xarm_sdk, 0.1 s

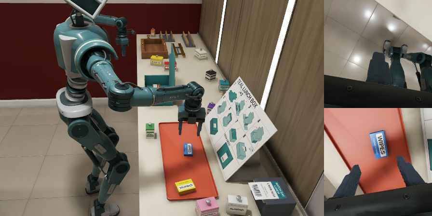R 358 -530 941, -2 0 -100, 90 -44 -2, 69. L 321 332 970, 1 0 -100, 0 -100 0, 0. Base. Camera -124 -1308 1678, 34 76 -56, 92 -40 2
right.set_servo_cartesian([358.5, -530.2, 940.8, -178.8, 0.4, 64.2])
right.set_gripper_position(531)
left.set_servo_cartesian([320.8, 332.2, 970.3, 179.8, -0.6, 0.2])
left.set_gripper_position(0)
base.move(0.0, 0.0, 0.0)

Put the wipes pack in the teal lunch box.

right.set_servo_cartesian([359.5, -540.1, 934.8, -179.0, 0.6, 63.9])
right.set_gripper_position(527)
left.set_servo_cartesian([321.1, 332.5, 970.5, 179.8, -0.6, 0.2])
base.move(-0.1, 0.2, 0.0)
